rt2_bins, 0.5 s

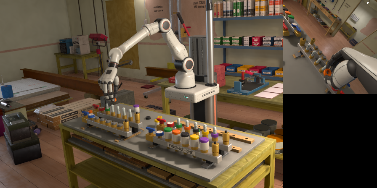R 728 -56 199, -2 0 -100, 94 35 -2, 23, tips 21 43 176, 34 89 178, 9 86 178, -15 61 79, -31 60 72. Base. Camera 1916 1473 742, -66 -70 -27, -71 70 -8

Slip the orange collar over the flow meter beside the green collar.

0 148 141 126 128 128 128 239 128 128 128 128 128 128 128 128 128 128 128 128 128 128 128 128 128 128
